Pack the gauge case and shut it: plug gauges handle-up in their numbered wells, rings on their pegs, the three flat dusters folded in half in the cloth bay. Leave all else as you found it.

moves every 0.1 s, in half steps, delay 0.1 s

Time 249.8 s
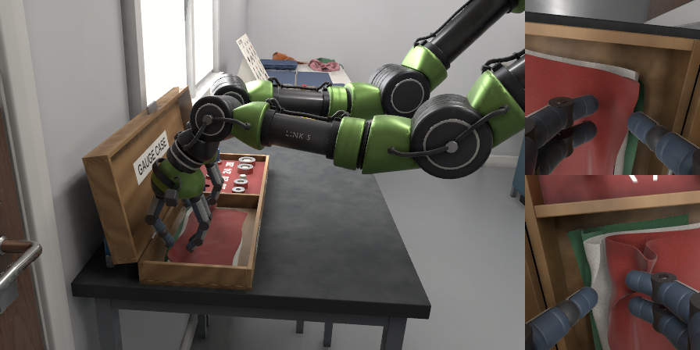C521 R469603475501600500600499495022t500480645i512519646m488519646e572544488 L468602432501600500400501505023t500521645i512481647m488481647e568544407

R505462497 L519456495
R505460497 L527456493
R505456495 L535450493
R507450494 L543446491
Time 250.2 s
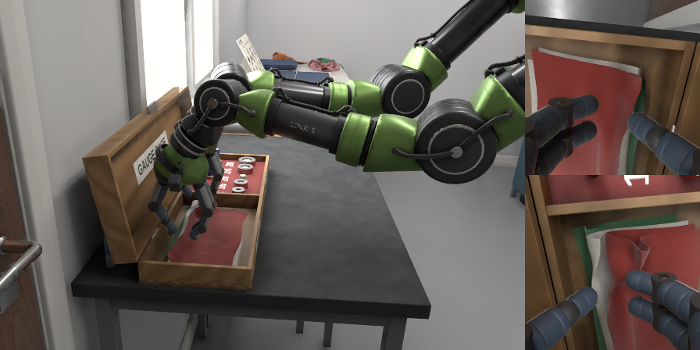C521 R469597474501600500600499495022t500480645i512519646m488519646e572545488 L470595432501600500400501505023t500521645i512481647m488481647e570546406

R508442492 L553444488
R510436491 L562450484
R510430489 L571460479
R509426487 L579470477
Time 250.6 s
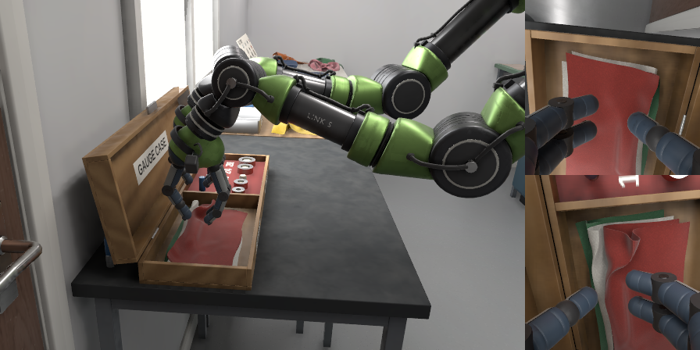C521 R470588473501600500600499495022t500480645i512519646m488519646e572545487 L477587430500600500400500505023t500521645i512481647m488481647e576551405

R505424486501500502500 L588480473
R502424485501500504500 L596486471
R497424482502500506500 L602490469
R495422481500500508500 L605492468
